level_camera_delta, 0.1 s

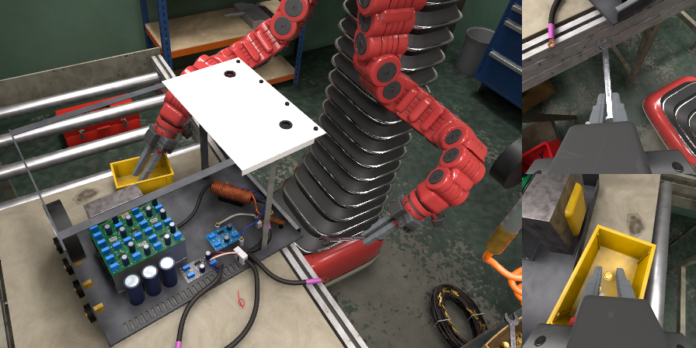R -274 855 805, -49 77 -41, -64 0 77, 22. L 322 879 643, -59 81 -5, -8 0 100, 9. Camera 916, 4 72 69, 100 -6 0

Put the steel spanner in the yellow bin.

R501471500500500500500 L500471500500500500491
